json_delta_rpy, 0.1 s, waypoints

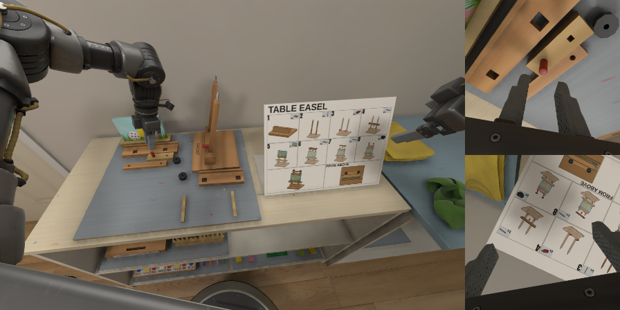R 531 -360 1054, 57 0 -82, -63 64 -44, 110. L 551 385 857, -18 18 -97, -71 -71 0, 30. Camera 129 12 1300, 68 11 -73, 15 -99 0

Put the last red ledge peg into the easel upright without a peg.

{"right": {"position": {"x": -0.1, "y": -0.5, "z": -0.1}}, "left": {"position": {"x": -0.2, "y": 0.0, "z": -5.9}, "rotation": {"roll": -0.5, "pitch": 0.2, "yaw": 0.5}}}
